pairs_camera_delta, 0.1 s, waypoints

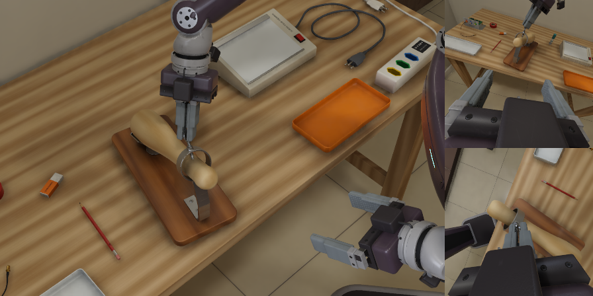R -67 -30 1148, -7 90 43, -96 -17 20, 8. L 182 114 955, -67 -15 73, 65 -59 48, 94. Camera 1083, -1 -66 -75

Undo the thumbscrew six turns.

R: position x=-1 y=-1 z=+0 rotation rx=+3.4 ry=-38.1 rz=-18.4 grip=+1 | L: position x=+0 y=-1 z=+1 rotation rx=+0.0 ry=-0.1 rz=+0.0
